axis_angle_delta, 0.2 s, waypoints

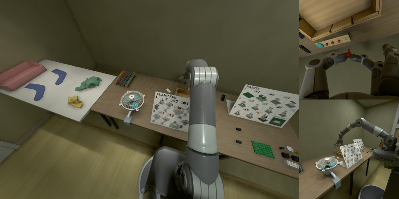R 869 36 159, 43 -19 -88, 42 91 1, 8, tips 0 -18 157, 30 104 172, 0 14 160, -30 104 172. Base. Camera 11 181 851, 58 20 -79, 32 -95 0

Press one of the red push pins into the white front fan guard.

position: -3.9 3.2 2.0; rotation: -0.04 0.12 0.99 4.0; gripper: 0.0; thumb: 0.0 1.3 -0.7; index: 0.0 -0.8 0.4; middle: 0.0 -2.1 -1.3; ring: 0.0 -0.2 0.1
base: 0.0 0.0 0.0
